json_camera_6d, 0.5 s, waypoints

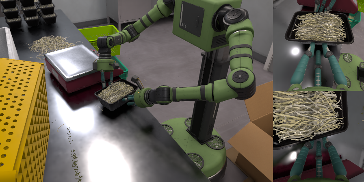R -153 -10 1180, 2 100 5, -31 6 -95, 24. L -39 42 1097, -64 11 76, 38 -81 44, 25. Camera 714, 0 -82 -58
{"right": {"position": [-0.153, -0.010, 1.180], "rotation": [0.950, -0.003, -0.312, -0.311, 0.059, -0.948], "gripper": 0.024}, "left": {"position": [-0.039, 0.042, 1.097], "rotation": [-0.666, -0.570, -0.481, 0.378, -0.814, 0.442], "gripper": 0.025}}

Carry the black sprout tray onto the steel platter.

{"right": {"position": [-0.151, -0.020, 1.171], "rotation": [0.950, -0.004, -0.313, -0.312, 0.057, -0.948], "gripper": 0.025}, "left": {"position": [-0.041, 0.031, 1.091], "rotation": [-0.666, -0.570, -0.481, 0.377, -0.814, 0.442], "gripper": 0.025}}
